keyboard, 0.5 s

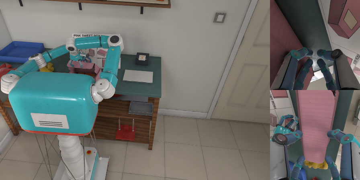R -400 776 1253, -4 90 44, -77 25 -58, 72, tips 0 -43 123, 42 0 124, 0 42 123, -43 0 123. L -371 908 1429, 46 88 9, -34 8 94, 18, tips 0 15 123, 16 0 123, 0 -16 123, -16 0 123. Base. Camera 983, 2 63 77, 100 -3 0

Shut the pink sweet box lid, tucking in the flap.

R> d1 r4 w13 k7 e2 l2 x1 L> z3 middle 0 1 1
